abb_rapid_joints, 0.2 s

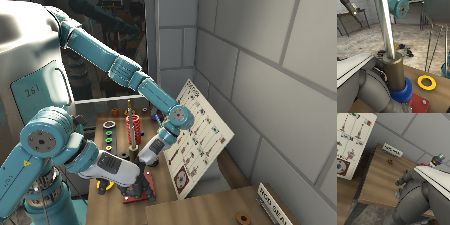R joints 17 17 -5 134 17 -102 23, 439 -220 920, 0 14 -99, 100 -4 0, 72, tips 15 -12 123, 16 105 124, 6 44 74. L joints 66 -3 -74 37 103 -88 -63, 403 -19 805, -51 16 -85, 29 96 0, 45, tips 15 -6 124, 15 -88 126, 6 -43 71. Torso joints 303. Base. Camera 573 -535 1329, -10 85 -51, 99 12 0
T_ROB_R: MoveAbsJ [16.5,16.6,-4.9,133.5,17.1,-101.7,23.0], vmax, fine, tool0;
T_ROB_R: g_MoveTo 72.0;
T_ROB_R: Set_thumb [15.1,-12.3,123.0];
T_ROB_R: Set_index [15.6,105.5,123.8];
T_ROB_R: Set_middle [6.1,44.0,74.0];
T_ROB_L: MoveAbsJ [65.9,-2.9,-74.3,36.9,103.3,-88.4,-63.4], vmax, fine, tool0;
T_ROB_L: g_MoveTo 44.6;
T_ROB_L: Set_thumb [15.4,-5.8,124.5];
T_ROB_L: Set_index [15.2,-87.6,125.5];
T_ROB_L: Set_middle [6.4,-43.2,71.2];
Set_torso [302.9];
Set_base [0.0,0.0,0.0];

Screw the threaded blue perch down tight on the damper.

T_ROB_R: MoveAbsJ [16.5,16.6,-5.0,133.5,17.1,-101.7,23.1], vmax, fine, tool0;
T_ROB_R: g_MoveTo 71.6;
T_ROB_R: Set_thumb [15.0,-12.0,123.1];
T_ROB_R: Set_index [15.8,105.6,124.2];
T_ROB_R: Set_middle [6.1,44.0,73.8];
T_ROB_L: MoveAbsJ [64.3,3.7,-74.7,47.8,105.0,-81.6,-54.1], vmax, fine, tool0;
T_ROB_L: Set_thumb [15.4,-6.1,124.5];
T_ROB_L: Set_index [15.3,-87.2,125.6];
T_ROB_L: Set_middle [6.4,-43.2,74.2];
Set_base [-0.1,0.0,0.0];
